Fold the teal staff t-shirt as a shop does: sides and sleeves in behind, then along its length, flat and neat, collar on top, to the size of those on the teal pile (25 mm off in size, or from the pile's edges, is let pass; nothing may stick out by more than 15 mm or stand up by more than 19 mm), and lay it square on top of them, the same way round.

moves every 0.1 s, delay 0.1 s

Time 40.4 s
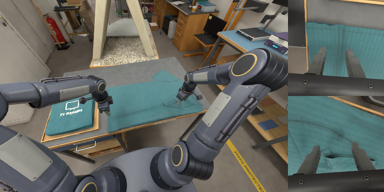C552 R567661359500600500417500444057e574546304 L448645332500600500475500597035e419543274 E485552

R492506495500516500500
R492505495500513500500
R494504496500511500500
R495503497501508500500
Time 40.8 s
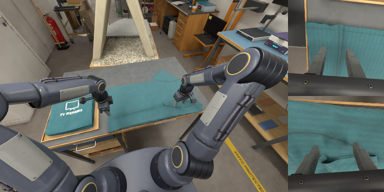C552 R563664357500600500406500465061e571546306 L448645332500600500475500597035e419543274 E485552

R497502497501506500503
R498504499500503500500
R499506500
R499508501
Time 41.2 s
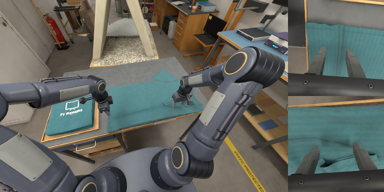C552 R562666356500600500403500474061e570547307 L448645332500600500475500597035e419543274 E485552

R499509501
R499508501
R500507501
R499504503
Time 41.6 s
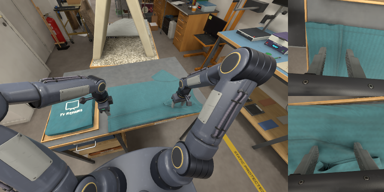C552 R561670357500600500403500474064e570549310 L448645332500600500475500597035e419543273 E485552

R498501506
R496499509500500500497
R496499511500500500509
R496499513
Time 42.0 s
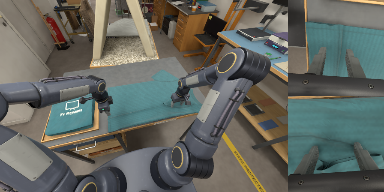C552 R561671360500600500403500474064e569550313 L448645332500600500475500597035e419543274 E485552

R496499512
R496499512
R497499512e502507507
R497499512
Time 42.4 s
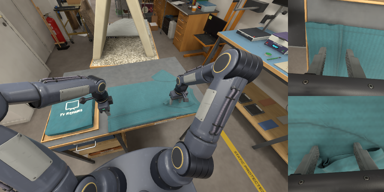C552 R559671365500600500403500474063e568552316 L448645332500600500475500597035e419543274 E485552

R497500512
R496499512
R496499512
R496499512
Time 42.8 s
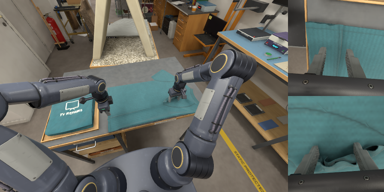C552 R558671371500600500403500474063e569555318 L448645332500600500475500597035e419543273 E485552

R496499512
R497499509
R498500507
R499499504
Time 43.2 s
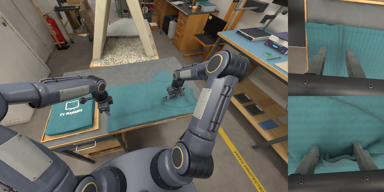C552 R556671376500600500403500474063e567557321 L448645332500600500475500597035e419543273 E485552

hold
hold
hold
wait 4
R499499502
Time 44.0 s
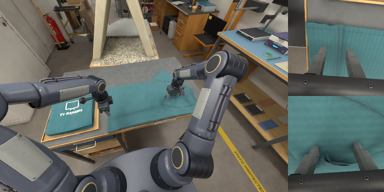C552 R556671377500600500403500474063e567558322 L448645332500600500475500597035e419543273 E485552

R498499505
R497500509
R497500511
R497499512
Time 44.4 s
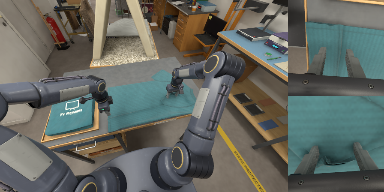C552 R555671380500600500403500474063e567559323 L448645332500600500475500597035e419543273 E485552

R497499513
R497499512
R497499512
R496499512
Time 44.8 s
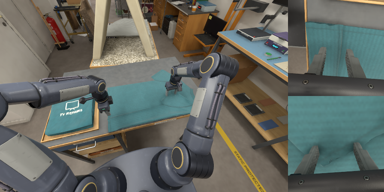C552 R554671386500600500403500474063e565562326 L448645332500600500475500597035e419543273 E485552

R496499513
R497500513
R497500512
R497499512
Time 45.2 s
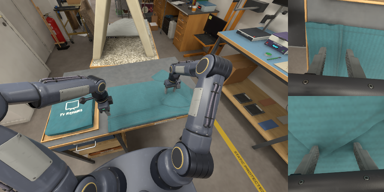C552 R553671392500600500403500474063e564565329 L448645332500600500475500597035e419543273 E485552

R497499512
R497499513
R496499512
R497499510
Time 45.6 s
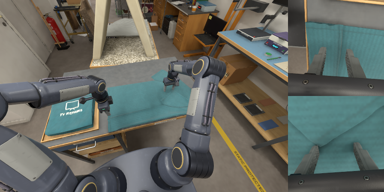C552 R552671398500600500403500474063e562569332 L448645332500600500475500597035e419543273 E485552

R498498507
R498493507
R497488507
R496486507
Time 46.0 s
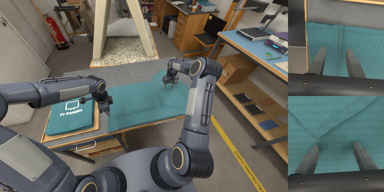C552 R551669401500600500403500474063e561571334 L448645331500600500475500597035e419543273 E485552

R496486507
R496490504500498500500
R497494501500495500500
R496495499501492500500
